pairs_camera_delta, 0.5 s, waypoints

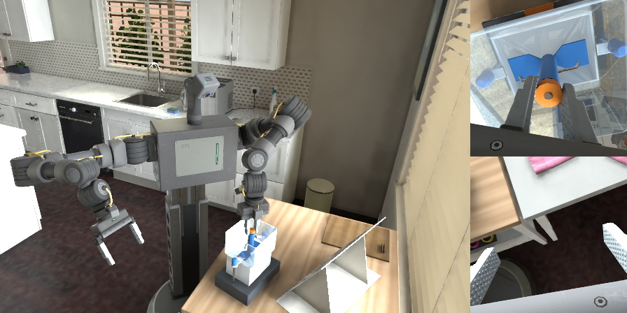R -349 301 1060, 45 89 7, -53 34 -78, 110. L 62 278 1246, -4 91 42, 90 -15 40, 26. Base. Camera 1016, 4 -91 -42

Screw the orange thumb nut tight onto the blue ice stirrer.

R: position x=+0 y=+0 z=+0 | L: position x=+0 y=+0 z=+0 rotation rx=+0.1 ry=-2.7 rz=-1.3 grip=+10 | base forward=+0 left=+0 turn_left=+0.0
